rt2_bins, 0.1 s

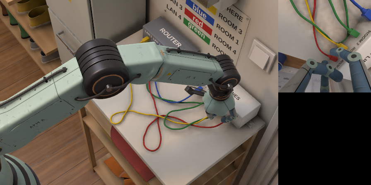R 654 -49 69, 12 3 -99, 97 22 13, 33, tips 0 28 102, 19 11 147, -19 12 147. Base. Camera 156 -559 1149, 24 53 -82, 91 -42 0

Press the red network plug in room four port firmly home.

0 131 125 128 128 128 128 195 128 128 128 128 128 128 128 128 128 128 128 128
